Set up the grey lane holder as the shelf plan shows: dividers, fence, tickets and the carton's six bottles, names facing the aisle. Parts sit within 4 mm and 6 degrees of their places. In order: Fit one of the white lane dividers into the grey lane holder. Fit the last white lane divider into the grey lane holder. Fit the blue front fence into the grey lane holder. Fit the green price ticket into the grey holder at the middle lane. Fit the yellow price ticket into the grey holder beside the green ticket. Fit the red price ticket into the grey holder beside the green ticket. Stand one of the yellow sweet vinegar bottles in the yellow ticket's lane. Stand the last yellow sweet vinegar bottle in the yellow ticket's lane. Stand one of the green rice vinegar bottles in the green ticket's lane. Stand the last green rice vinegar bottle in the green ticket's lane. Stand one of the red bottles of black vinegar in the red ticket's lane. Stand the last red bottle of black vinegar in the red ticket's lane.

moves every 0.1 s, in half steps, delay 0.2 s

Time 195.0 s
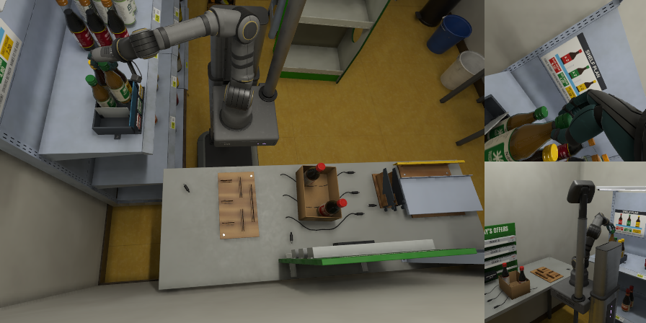C569 R409677393467591525406467497023t512521605i518556606m503558607e517654422

R491548495501496502500e500500504
R491554495499496503500e501500502
R492552497500498504500e500498496
R493558499501498502500t502500500
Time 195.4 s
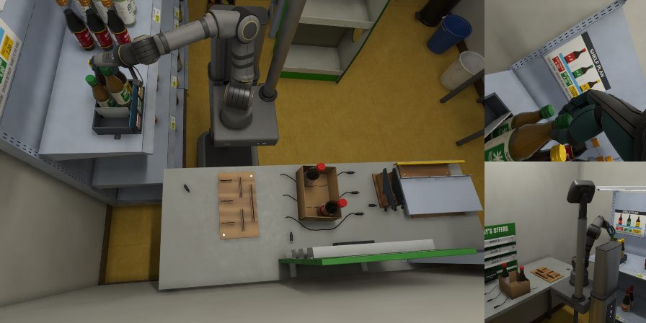C569 R407684393465590524406465495022t511524604i518558606m502561608e517654422

R494560501t507494502
R496554500t513488504
R497540499t515491502i499496499
R500536500t514497501i500496499
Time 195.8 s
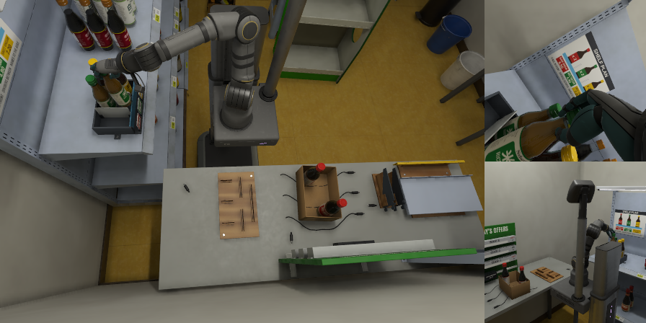C569 R406690392463590524407464494025t512521605i518554605m502562607e517653421

R498522501t505507499
Rt494511498
R500506500t490508499
R499504498t491503499
